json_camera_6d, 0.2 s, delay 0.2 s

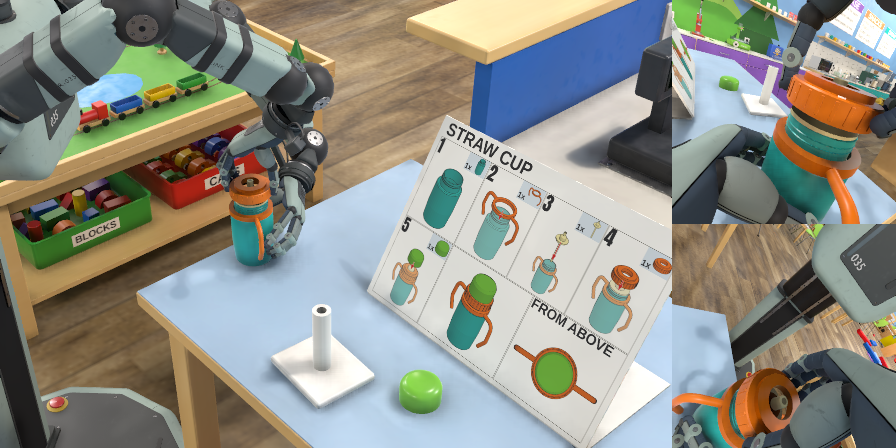R -134 -60 1428, 1 82 57, -98 -12 18, 59, tips 13 4 105, 18 76 105, 3 74 105, -10 70 102. L -132 12 1478, -76 61 -21, -57 -47 68, 81, tips 12 7 104, 18 -86 105, 3 -87 105, -10 -87 102. Base. Camera 902, 0 -82 -57
{"right": {"position": [-0.134, -0.060, 1.428], "rotation": [-0.219, 0.555, -0.802, -0.976, -0.118, 0.184], "gripper": 0.059, "thumb": [0.013, 0.004, 0.105], "index": [0.018, 0.076, 0.105], "middle": [0.003, 0.074, 0.105], "ring": [-0.010, 0.070, 0.102]}, "left": {"position": [-0.132, 0.012, 1.478], "rotation": [-0.311, -0.637, -0.705, -0.567, -0.471, 0.676], "gripper": 0.081, "thumb": [0.012, 0.007, 0.104], "index": [0.018, -0.086, 0.105], "middle": [0.003, -0.087, 0.105], "ring": [-0.010, -0.087, 0.102]}, "base": [0.000, 0.000, 0.000]}

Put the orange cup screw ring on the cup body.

{"right": {"position": [-0.134, -0.058, 1.430], "rotation": [-0.221, 0.553, -0.803, -0.975, -0.120, 0.185], "gripper": 0.044, "thumb": [0.014, 0.022, 0.104], "index": [0.017, 0.064, 0.105], "middle": [0.004, 0.067, 0.104], "ring": [-0.010, 0.070, 0.102]}, "left": {"position": [-0.135, 0.013, 1.477], "rotation": [-0.311, -0.637, -0.705, -0.566, -0.472, 0.676], "gripper": 0.081, "thumb": [0.012, 0.007, 0.105], "index": [0.018, -0.086, 0.105], "middle": [0.003, -0.087, 0.105], "ring": [-0.010, -0.087, 0.102]}, "base": [0.000, 0.000, 0.000]}
